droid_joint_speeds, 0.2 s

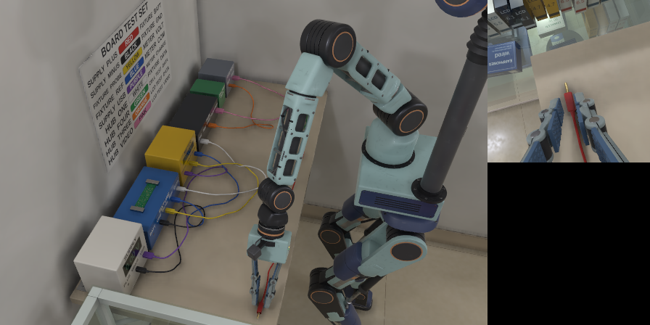R joints -36 41 21 115 13 8 -52, 285 468 41, -1 41 -91, 100 1 -1, 19. Torso joints 358. Base. Camera 165 1074 1074, 19 -70 -68, -96 -27 0

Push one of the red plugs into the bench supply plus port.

[0.00, 0.14, -0.01, 0.00, -0.02, -0.15, -0.01, 0.86, 0.000, 0.000, 0.000, 0.00]
